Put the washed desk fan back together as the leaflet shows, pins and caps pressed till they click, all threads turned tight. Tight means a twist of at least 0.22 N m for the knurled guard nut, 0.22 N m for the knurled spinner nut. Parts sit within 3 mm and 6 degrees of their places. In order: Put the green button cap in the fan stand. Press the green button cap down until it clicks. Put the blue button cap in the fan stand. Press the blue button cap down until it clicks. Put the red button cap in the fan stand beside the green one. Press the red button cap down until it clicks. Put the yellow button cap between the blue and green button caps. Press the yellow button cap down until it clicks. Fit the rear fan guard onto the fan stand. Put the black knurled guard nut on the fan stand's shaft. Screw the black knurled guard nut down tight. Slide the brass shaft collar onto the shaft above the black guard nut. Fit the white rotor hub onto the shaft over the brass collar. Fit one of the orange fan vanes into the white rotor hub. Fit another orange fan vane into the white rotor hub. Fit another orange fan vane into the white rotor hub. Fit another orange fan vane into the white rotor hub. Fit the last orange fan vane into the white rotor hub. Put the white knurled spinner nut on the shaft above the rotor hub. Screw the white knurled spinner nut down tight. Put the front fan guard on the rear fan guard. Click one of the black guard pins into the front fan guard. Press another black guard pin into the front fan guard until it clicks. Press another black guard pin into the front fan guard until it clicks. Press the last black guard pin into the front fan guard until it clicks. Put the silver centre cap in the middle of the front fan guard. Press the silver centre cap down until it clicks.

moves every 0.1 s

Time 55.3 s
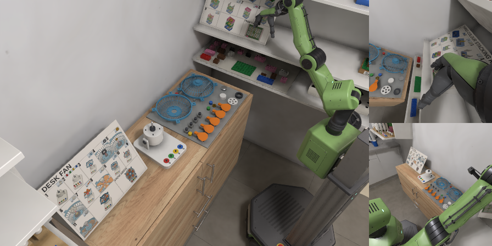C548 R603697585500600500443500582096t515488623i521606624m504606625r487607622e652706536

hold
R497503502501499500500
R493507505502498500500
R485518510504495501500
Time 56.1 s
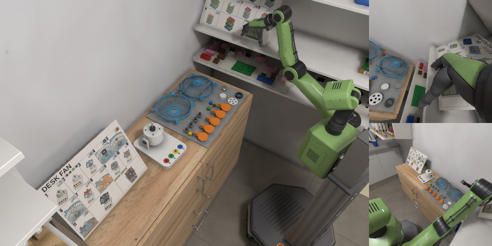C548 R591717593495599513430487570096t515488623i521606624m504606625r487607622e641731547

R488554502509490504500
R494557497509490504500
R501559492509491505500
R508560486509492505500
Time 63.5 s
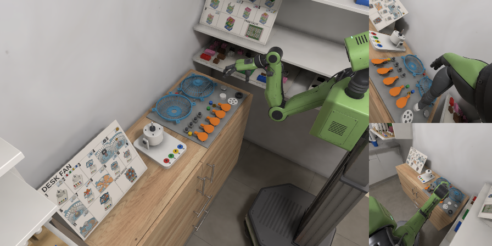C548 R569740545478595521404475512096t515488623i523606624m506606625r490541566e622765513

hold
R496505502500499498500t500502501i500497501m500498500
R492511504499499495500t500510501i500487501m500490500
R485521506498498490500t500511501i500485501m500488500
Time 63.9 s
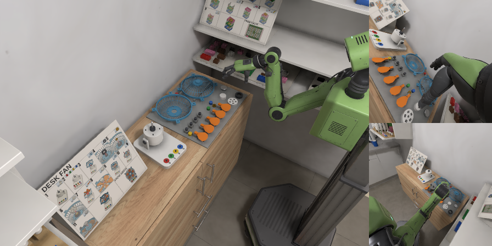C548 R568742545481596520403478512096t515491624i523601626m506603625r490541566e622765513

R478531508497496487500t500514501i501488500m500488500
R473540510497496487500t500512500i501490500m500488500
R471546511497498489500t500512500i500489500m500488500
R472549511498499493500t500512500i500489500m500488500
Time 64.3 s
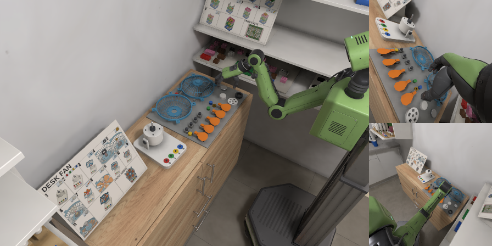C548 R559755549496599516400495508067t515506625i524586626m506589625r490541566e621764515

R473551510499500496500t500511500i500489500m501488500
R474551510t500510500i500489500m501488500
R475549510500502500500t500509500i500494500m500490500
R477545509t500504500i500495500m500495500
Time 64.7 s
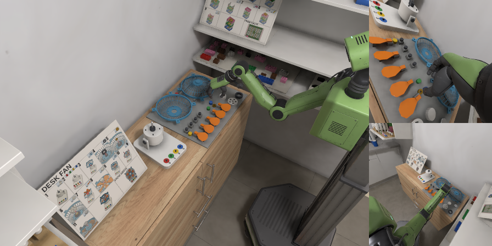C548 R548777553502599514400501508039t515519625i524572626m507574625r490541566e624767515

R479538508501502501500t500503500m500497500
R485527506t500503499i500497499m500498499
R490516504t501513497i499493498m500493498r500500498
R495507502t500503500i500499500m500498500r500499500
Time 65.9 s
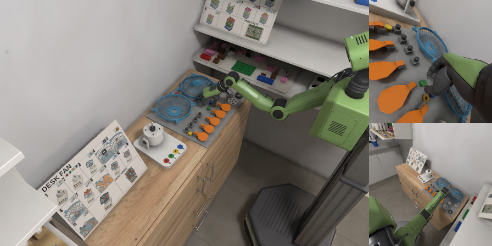C548 R540797557502599514401500510029t515525624i523569625m507569625r490540566e624767516

R500519499
R500513499
R500507500
hold
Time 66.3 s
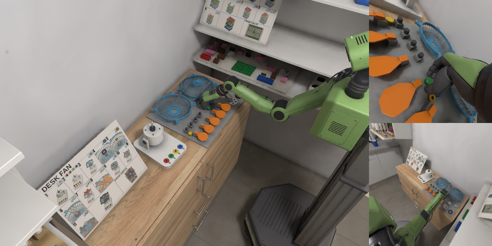C548 R540802556502599514401500511029t515525624i523568625m507569625r490540566e625768515

hold
Rt500504500i500495500m500495500
hold
Ri500495500m500494500
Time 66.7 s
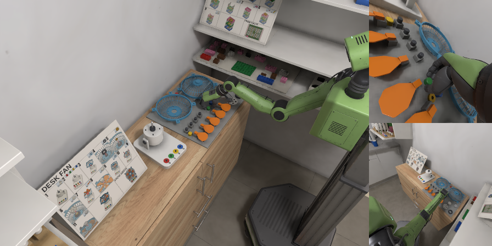C548 R540802556501599514401500511023t515528624i523566625m507565626r490540566e625768515

Rt500503501i500495500m500494500
Rt500503501i500495500m500494500
Rt500504500i500494500m500494500
Rt500501500i500494500m500499500
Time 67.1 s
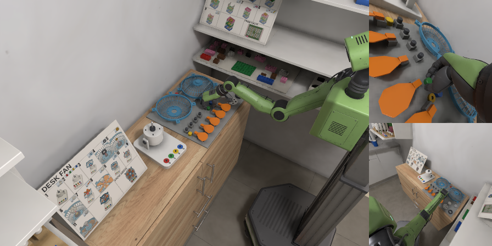C548 R540802556501599514401500511016t515529625i524561626m507559626r490540566e625768515

Rt500505499i500498499m500498499
Rt501511497i499497498m499496497r500500499
Rt502517495i499495498m499493497r500500497
R500498500t502517495i499493498m499492497
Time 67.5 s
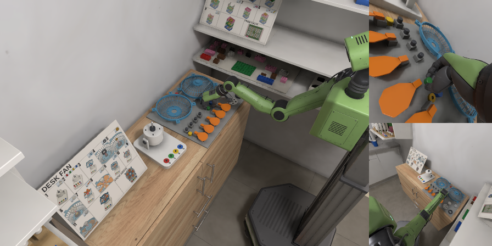C548 R540802556502599514401500511013t515532624i524561626m506559625r490540564e625768515

R500493500r500500497
R500485500i498491497m500493497r500500497
R500477500500499500500t501514496i498491497
R500471500r500500497
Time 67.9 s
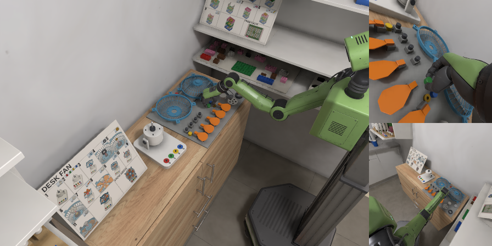C548 R540795556502599514400500510012t515532624i524561626m506558625r490540561e624767516

R499468500
R499471500500499500500r500501497
R500480500
R501489500
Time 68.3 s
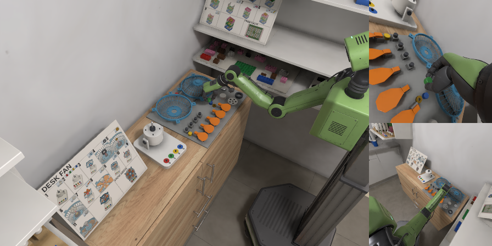C548 R540786556501599514400500509013t515532624i524561626m506558625r490541558e622764517

Rm500494497r500501498
R500499500
hold
hold
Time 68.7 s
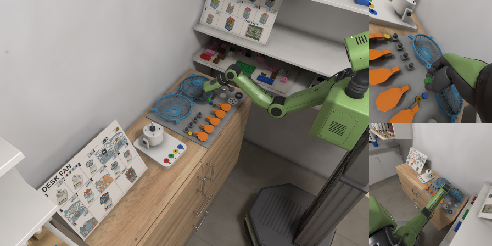C548 R540784556502599514400500509013t515532624i524561626m506558625r490542556e621764517

B500500503
B500500512
B500500524
R499500499 B500500537
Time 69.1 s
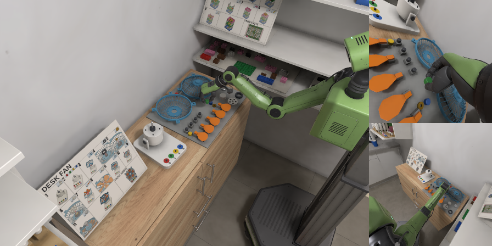C548 R537784552501599514400500506013t515532624i524561626m506558625r490542556e619764515

B500500549
R499500499 B500500559
B500500567
B500500573
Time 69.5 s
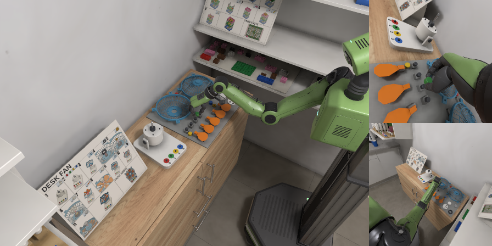C548 R519784524498599514401500487013t515532624i524561626m506558625r490542556e609764506

R500500499 B500500577
B500500578
B500500578
B500500576
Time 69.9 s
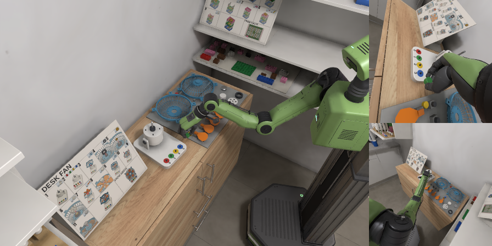C548 R507784488495599513407500464013t515532624i524561626m506558625r490542556e599764490

B500500572
B500500565
B500500555
B500500545
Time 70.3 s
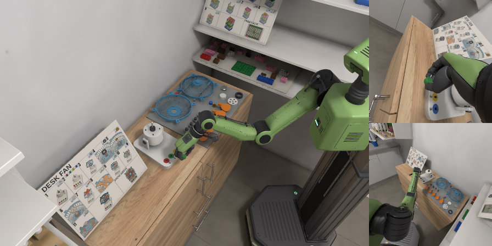C548 R503784457493599512415500448013t515532624i524561626m506558625r490542556e592764476

R500500501 B500500534
R500500501 B500500521
B500500509
R501499501
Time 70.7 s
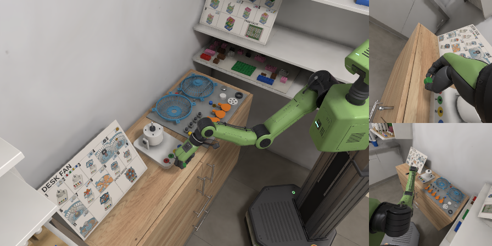C548 R503784448492599512418500443013t515532624i524561626m506558625r490542556e591764470

hold
hold
hold
R496501504500502500500
R492502510500504500500
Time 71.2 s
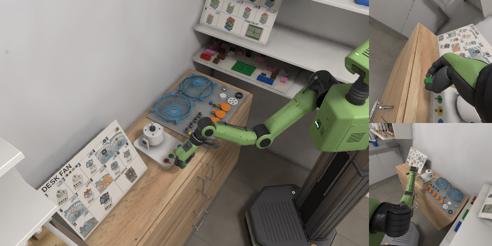C548 R502785449492599512417500444013t515532624i524561626m506558625r490542556e591764471

R485504519500507500500
R479505527500509500500
R474505535500512500500
R473507539500513500500i498490497r500501500
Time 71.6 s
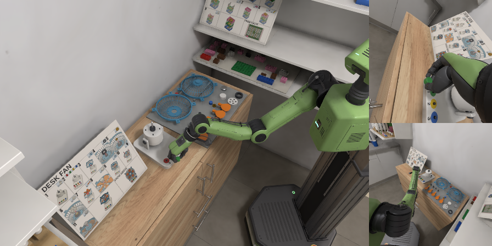C548 R494787460494599513410501456013t515532624i524561626m506558625r490542556e586760477

R478509535500512501500
R485511526500509501500
R492512514
R497511505
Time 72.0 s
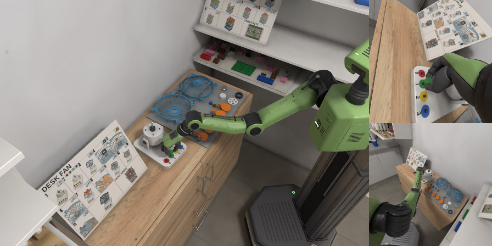C548 R488790471496599513405500467013t514532625i524560626m506558625r490543556e582757484

R500507501t502510497i499493497m500496498
hold
hold
Rt502511497m500496499
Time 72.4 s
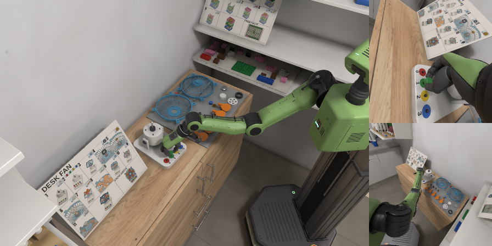C548 R488793471496599514405500468013t514531625i524560625m506558625r490543556e583758484

R500501500500501500500
R500502500499502500500
R500504501498503499500
R500505501
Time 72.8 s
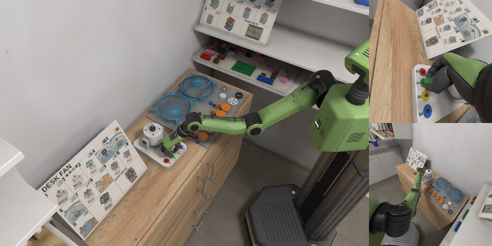C548 R488793471496599513405500469013t514531625i524560625m506559626r490543556e583758484

R499506500
R500506500
R500505500
hold
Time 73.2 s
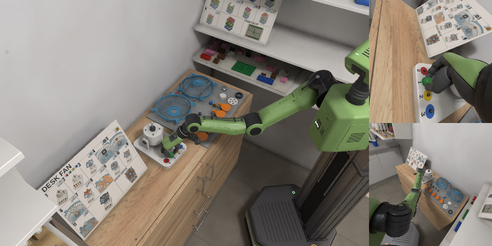C548 R487796472497599512404500471013t514531625i524560625m506559626r490543556e583758484

hold
hold
Rt501506499i499497499m500498499
R500501500t499500500i500499500m500499500
Rt500498500i500501500m500502500
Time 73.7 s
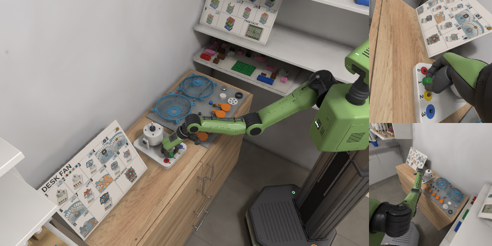C548 R487796472497599512404500471015t514530625i524561625m506559626r490543556e583758484

Rt500497500i500503500m500503500
Rt500497500i500504500m500504500
Rt500495500i500506500m500509500r500499502
Rt501497500m500507500r500498506
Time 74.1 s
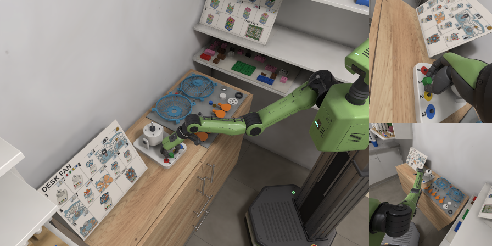C548 R487797472497599512404500471023t514526625i524565625m506564626r490543556e583758484

Rr500497507
Rt501501499r500498506
Rm500500499r500499504
Rr500500503
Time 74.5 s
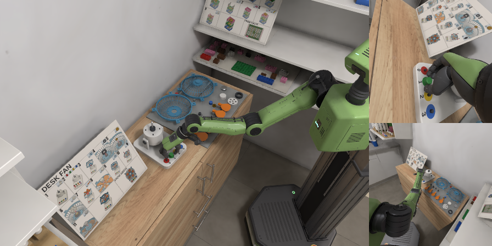C548 R487797472497599512404500471027t515526624i524568625m506568626r490540564e583758484

R500499500
hold
hold
R500497500
R500491500
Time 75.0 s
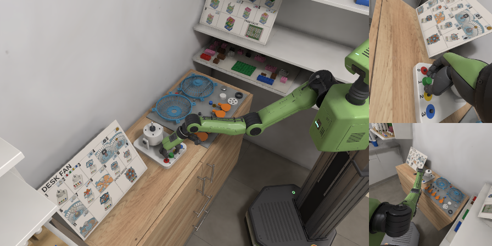C548 R487796472497599512404500471027t515526624i524568625m506568625r490540566e583758484

R502489501499502500500
R504491503497505499500
R508495505495508499500
R511497507494510499500
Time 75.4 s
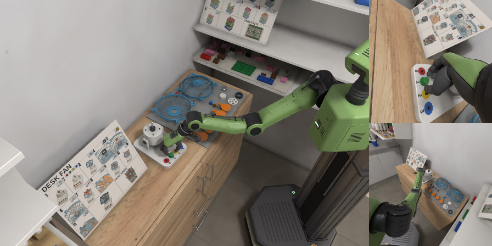C548 R489792473498600508403500477027t515526624i524568625m506568625r490540566e584759485

R511501507494510499500
R506502504495509499500
R503504502496506499500
R501504501
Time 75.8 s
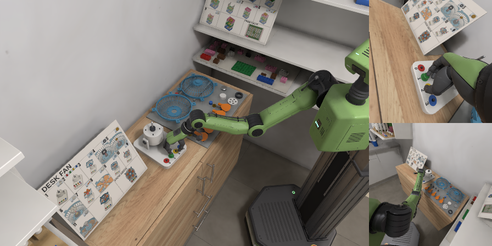C548 R492793474500600501401500488027t515526624i524568625m506568625r490540566e586763486

R501505500499501500500
R501507500
R501510500500500499500
R501512501t500500501
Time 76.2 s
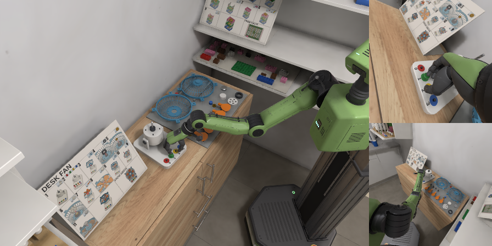C548 R492793474498600500400498490027t515526624i524567625m506568625r490540566e587763486

R502514501
R502516501i500502501
R502517501
Ri500503502
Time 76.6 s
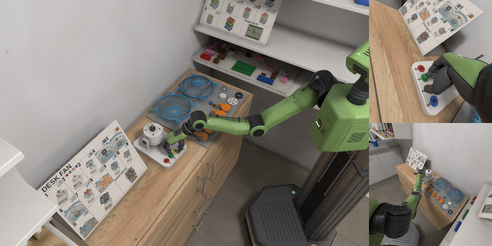C548 R492794474497600499401497491026t515526625i523566624m506568625r490540566e587764486

R503517502
Ri500504502
hold
R502514502t500499500i501505502
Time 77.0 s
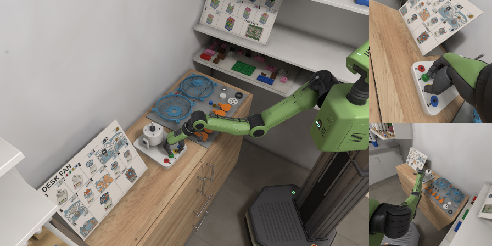C548 R492794474496600499401496491026t515526625i523566625m506568625r490540566e587764486

R502510502i501506502
R502506502
R502502502
R501496502i501505501
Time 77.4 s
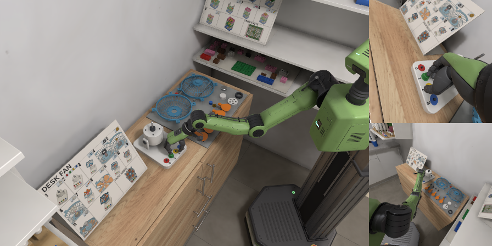C548 R493793474499600499400499490029t515525625i524569626m506568625r490540566e587764486

R501490502
R507480505500502499500i500501500
R518473512499505498500i500497499
R527476524498511497500i500496499
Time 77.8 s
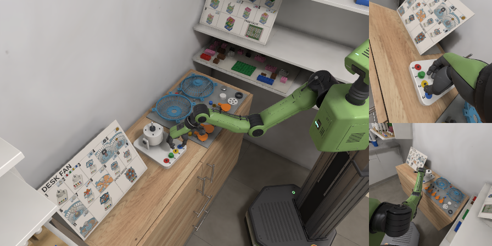C548 R498784478501600499400501495029t515525625i524570626m506568625r490540566e588764487

R531487538496518496500
R531500549495525495500
R529510554495528496500
R528515555496530497500
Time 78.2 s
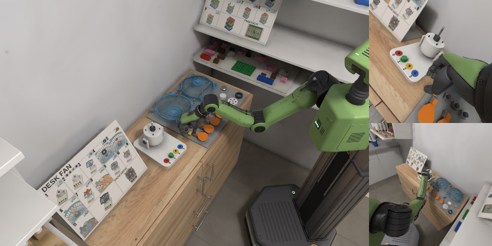C548 R511785497504599491405507531028t515525625i524568626m506568625r490540566e594771499

R528514555497530497500
R528511554497530499500
R529508553498530500500
R531505552499530502500
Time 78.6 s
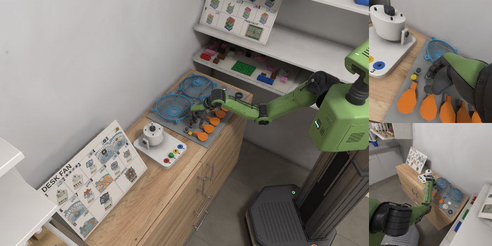C548 R522789519499599486428509568028t515525625i524568626m506568625r490540566e604775515

R533502551500530503500
R534499549501530505500
R534496547502529506500
R534492544503529508500
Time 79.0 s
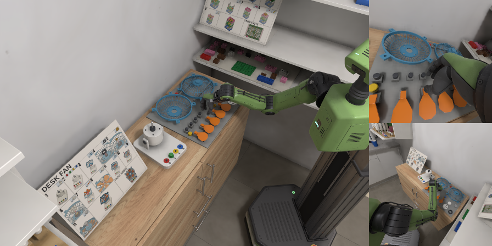C548 R536789539486599491463503593028t515525625i524568626m506568625r490540566e616774531

R534488542504528509500
R532488541505528510500
R529490539504528511500
R520499536502526510500
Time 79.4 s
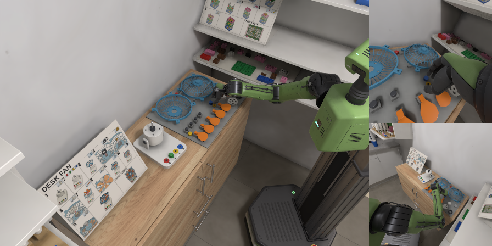C548 R548784556470595506503495600028t515525625i524568626m506568625r490540566e628769546

R508511532499524507500
R499519525497519504500
R495518515497511502500
R496513507498505500500
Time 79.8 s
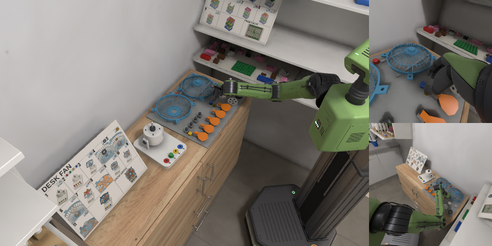C548 R548791565466594510526499597028t515525625i524568626m506568625r490540566e628767548

hold
R500501500
R500500499500500500500
hold
R498502501
